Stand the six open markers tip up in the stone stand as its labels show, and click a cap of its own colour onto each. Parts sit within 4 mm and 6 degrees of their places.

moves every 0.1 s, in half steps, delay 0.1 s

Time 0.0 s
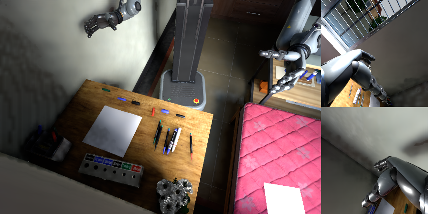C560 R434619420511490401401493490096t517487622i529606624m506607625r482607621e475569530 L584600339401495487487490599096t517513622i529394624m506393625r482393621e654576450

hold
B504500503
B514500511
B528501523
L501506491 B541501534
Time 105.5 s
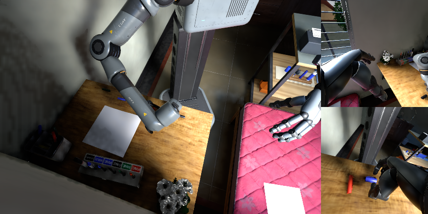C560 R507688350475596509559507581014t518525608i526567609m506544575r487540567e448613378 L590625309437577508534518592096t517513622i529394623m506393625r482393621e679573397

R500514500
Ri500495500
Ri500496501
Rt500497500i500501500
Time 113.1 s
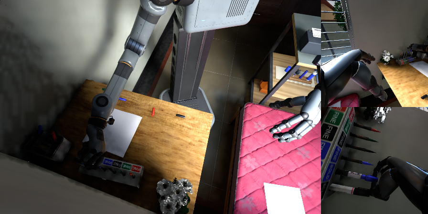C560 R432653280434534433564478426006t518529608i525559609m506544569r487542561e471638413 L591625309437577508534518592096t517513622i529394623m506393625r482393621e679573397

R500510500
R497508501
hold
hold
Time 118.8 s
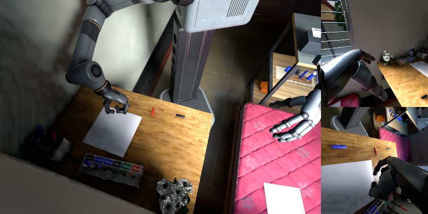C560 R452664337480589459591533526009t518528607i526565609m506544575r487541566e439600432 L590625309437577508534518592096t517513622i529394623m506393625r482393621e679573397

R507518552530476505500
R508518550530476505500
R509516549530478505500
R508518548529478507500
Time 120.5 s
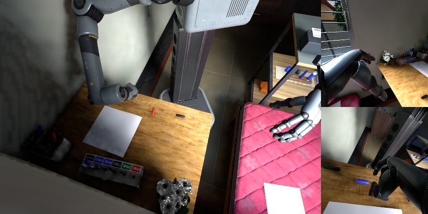C560 R456680368475596509558508581009t518528607i526565609m506544575r487541566e432593411 L590625309437577508534518592096t517513622i529394623m506393625r482393621e679573397

R469526511e503508514
R479532508
R493532503
R500530500
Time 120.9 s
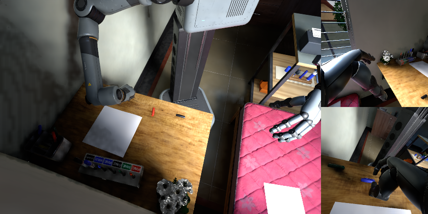C560 R452686369475596509558507581009t518528607i526565609m506544575r487541566e433595413 L590625309437577508534518592096t517513622i529394623m506393625r482393621e679573397

R503528499t500502501i500497500
R500520500t500504501i500495500
R500512500t500504500i500495500
R500506500i500495500
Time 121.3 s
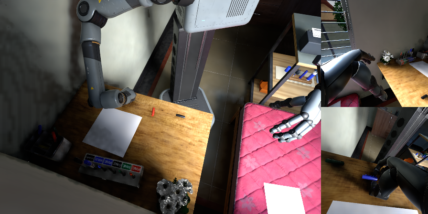C560 R452691369475596509558507581005t518531608i525561609m506544575r487541566e434598412 L590625309437577508534518592096t517513622i529394623m506393625r482393621e679573397

Ri499495500
Rt500502500
Rt500499499i500500499m500500499
Rt500501499i500499499m500500497r500500497
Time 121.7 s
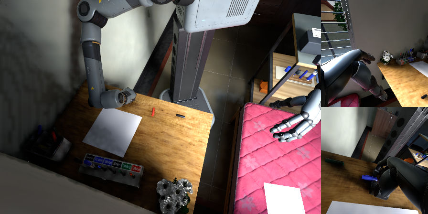C560 R452691369475596509558507581002t518532607i525557609m506544575r487541566e434599411 L591625309437577508534518592096t517513622i529394623m506393625r482393621e679573397

hold
Rt500503500i500497500m500500497r500500497
R500496500m500500497r500500497
R500486500m500500497r500500497
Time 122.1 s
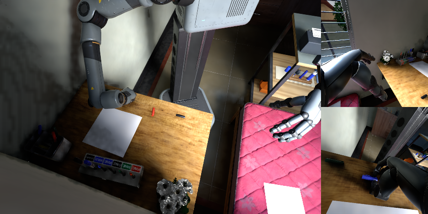C560 R452691369475596509558507581002t518532607i525557608m506544572r487541563e434599411 L591625309437577508534518592096t517513622i529394623m506393625r482393621e679573397

R500478500t500503499i500497499m500500497r500500497
R500474500498500499500t500502499i500498499m500500497r500501498
R498466496494504498500
R499462490488512500500r500501500
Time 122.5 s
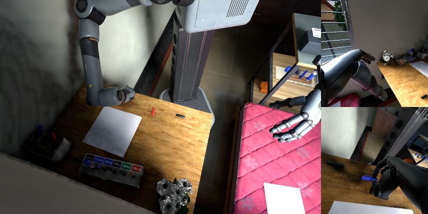C560 R452686369476597508559508581001t517533607i525557609m506544568r487541560e433596412 L590625309437577508534518592096t517513622i529394623m506393625r482393621e679573397

R498462480482518498500m500500501r500500501
R498462473476522497500
R499466468473526497500e506492546
R499468464472526496500
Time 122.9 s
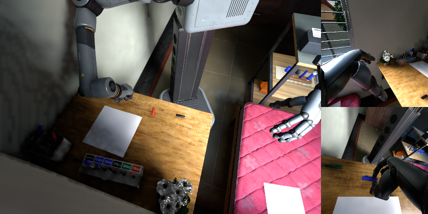C560 R452678363478597497570519569001t517532607i525557608m506544568r487541561e432590419 L590625309437577509534518592096t517513622i529394623m506393625r482393621e679573397

R497472460473526495500t501503499i500497499
R498474458474524496500i500498499
R497474456473524497500
R498474454473526497500
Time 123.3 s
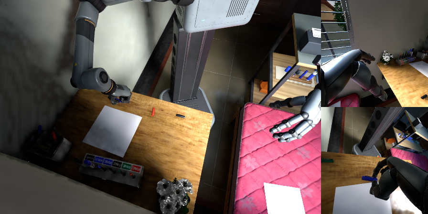C560 R451671354479596481582528549001t517533607i525556609m506544569r487541561e434591427 L590625309437577508534518592096t517513622i529394623m506393625r482393621e679573397

R498476454474526496500
R498476451473526495500
R497476448472526496500
R497476448474526496500
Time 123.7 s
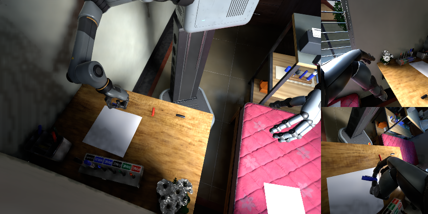C560 R451666343477591466591532526001t517533607i525557609m506544569r487541561e437594432 L590625309437577508534518592096t517513622i529394623m506393625r482393621e679573397

R497474446474526496500
R497474446474526496500
R497476446474526496500
R495476447474526496500
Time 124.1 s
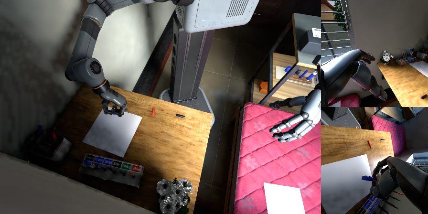C560 R450660330472585455595531501001t517533607i525557609m506544569r487541561e440599434 L590625309437577508534518592096t517513622i529394623m506393625r482393621e679573397

R494476446473526497500
R495476445472526496500
R497476446472526496500i500497499e519536496
R495478447474526496500m500500499
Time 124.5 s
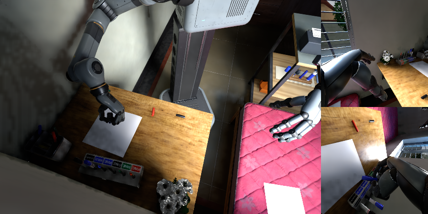C560 R449654318465576445594525475001t517533607i525557609m506544569r487541561e443605433 L590625309437577508534518592096t517513622i529394623m506393625r482393621e679573397

R494478449473524497500t502504499m500500498r500500499
R494478449473524497500i500496498r500501498
R494480449472524496500t501505498m500500498
R493480451471524498500
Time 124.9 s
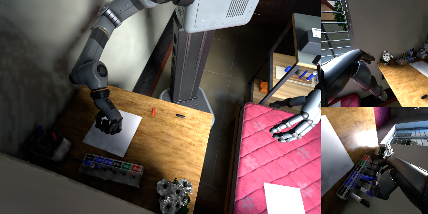C560 R447649306456565438587515454001t518533608i525556609m506544567r487542559e446612431 L590625309437577508534518592096t517513622i529394623m506393625r482393621e679573397

R494482454471524498500r500500499
R494484454471524498500
R494486454471524498500
R496486455471522498500
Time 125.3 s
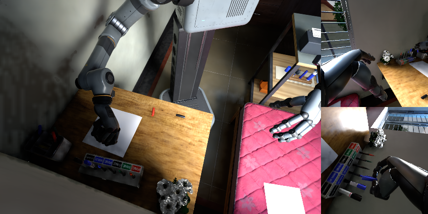C560 R445645295445552434577501437000t517533607i525556609m506544566r487542558e452621428 L590625309437577508534518592096t517513622i529394623m506393625r482393621e679573397

R495488456472522499500
R493490458471522498500
R493496458471522498500
R493502458472522499500
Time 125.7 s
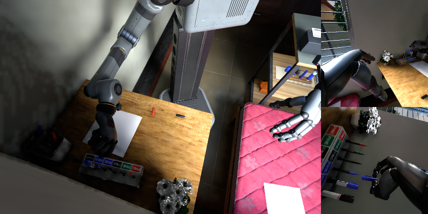C560 R444642285435539434565484426000t517533607i525556609m506544566r487542558e463632422 L590625309437577508534518592096t517513622i529394623m506393625r482393621e679573397

R495506464479516499500
R497512472487510499500
R498510485t502504499i500497499
Rt502502499i500498499r500500501
